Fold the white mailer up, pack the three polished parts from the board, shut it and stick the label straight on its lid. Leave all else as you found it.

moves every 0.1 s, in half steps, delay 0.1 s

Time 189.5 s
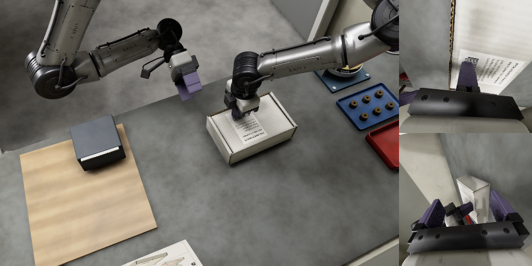C559 R500688394539547421479588543093e412660388 L533701388500600500544500410000e603614385

hold
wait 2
L502508499
L502492499
L502476499e502476493
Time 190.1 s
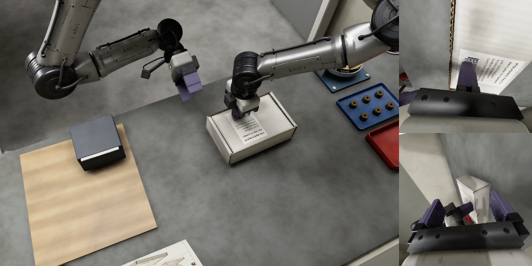C559 R499688394539547421479588543093e412660388 L533701388500600500544500410000e604613385

L501478497e500478494
hold
L500498500
hold
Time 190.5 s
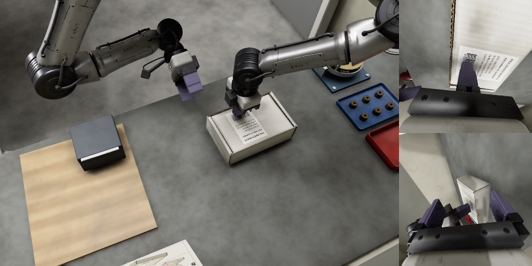C559 R499688394539547421479588543093e412660388 L533698387500600500544500410000e604610384

hold
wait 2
R502502499
hold
hold
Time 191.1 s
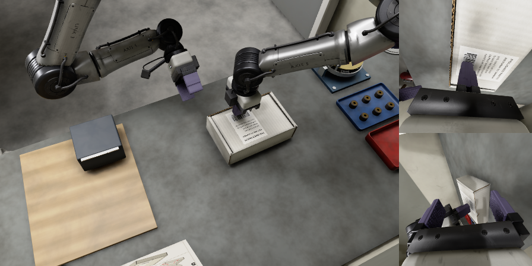C559 R500688394539547421479588543093e412660388 L533698387500600500544500410000e604610384

hold
L519462506500500500540
L541428514500500500540
L564432520500500500540
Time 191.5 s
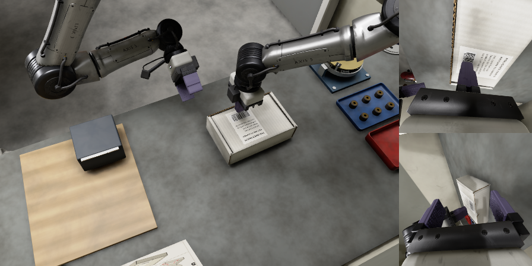C559 R500688394539547421479588543093e412660388 L538690389500600500544500410003e609604385

L579452528500500500540
L588466534500500500540e579452545
L590472535500500500540e586466561
L592474534502502499540e597490585
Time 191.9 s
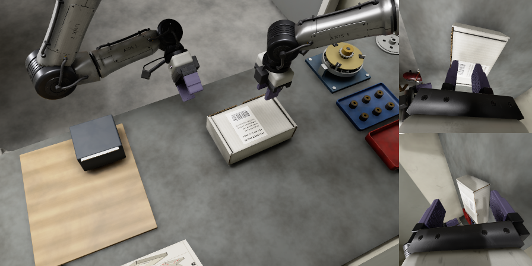C559 R500688394539547421479588543093e412660388 L556681396500600500544500410039e627594396

L592474534502500499540e599500604
L590476535500500500540e595502618
L583478533499500498537e581496614
L551486521
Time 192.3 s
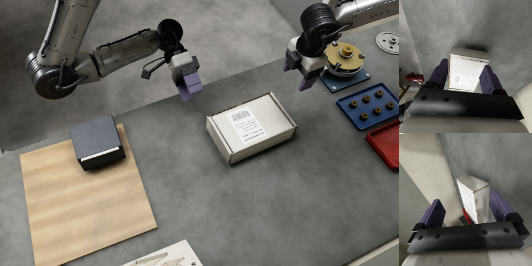C559 R500688394539547421479588543093e412660388 L576675403500600500544500410075e648594420

L516496505
hold
hold
hold
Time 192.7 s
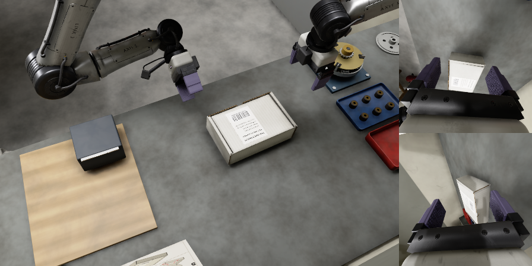C559 R500688394539547421479588543093e412660388 L578675404500600500544500410094e649593423

hold
hold
L500500500
hold
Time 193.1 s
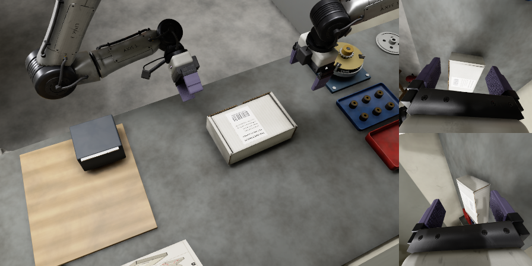C559 R500688394539547421479588543093e412660388 L578675404501600500544500410094e649593423

hold
hold
hold
hold
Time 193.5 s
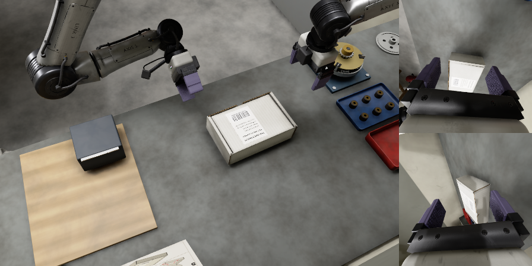C559 R500688394539547421479588543093e412660388 L578675404500600500544500410094e649593423

hold
hold
hold
hold
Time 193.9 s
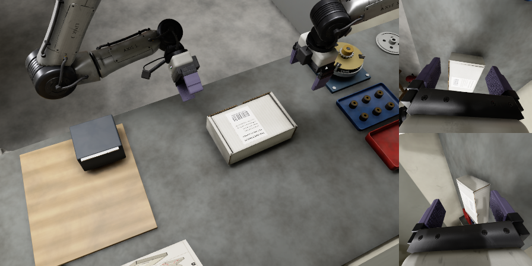C559 R500688394539547421479588543093e412660388 L578675404501600500544500410094e649593423

done
